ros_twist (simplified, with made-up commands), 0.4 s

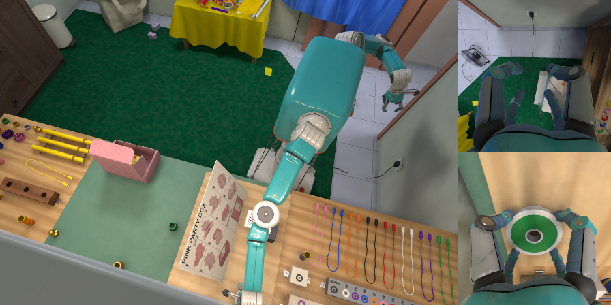R 41 -850 25, -1 0 -100, 60 80 0, 80, tips 0 -48 123, 46 0 123, 0 45 123, -45 0 123. L 376 271 153, 29 10 -95, 79 -59 18, 54, tips 0 34 123, 33 0 123, 0 -33 123, -34 0 124. Base. Camera -45 -861 1253, -18 43 -88, 91 41 1

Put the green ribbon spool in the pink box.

right_twist: {linear: {x: 0.004, y: 0.007, z: 0.070}, angular: {x: 0.00, y: 0.00, z: 0.00}}
right_gripper: {position: 0.065}
right_thumb: {thumb_x: 0.000, thumb_y: 0.000, thumb_z: 0.000}
right_index: {index_x: 0.000, index_y: 0.000, index_z: 0.000}
right_middle: {middle_x: 0.000, middle_y: 0.000, middle_z: 0.000}
right_ring: {ring_x: 0.000, ring_y: 0.000, ring_z: 0.000}
left_twist: {linear: {x: 0.000, y: 0.000, z: 0.000}, angular: {x: 0.00, y: 0.00, z: 0.00}}
left_gripper: {position: 0.053}
left_thumb: {thumb_x: 0.000, thumb_y: 0.000, thumb_z: 0.000}
left_index: {index_x: 0.000, index_y: 0.000, index_z: 0.000}
left_middle: {middle_x: 0.000, middle_y: 0.000, middle_z: 0.000}
left_ring: {ring_x: 0.000, ring_y: 0.000, ring_z: 0.000}
cmd_vel: {linear: {x: 0.000, y: 0.000}, angular: {z: 0.000}}
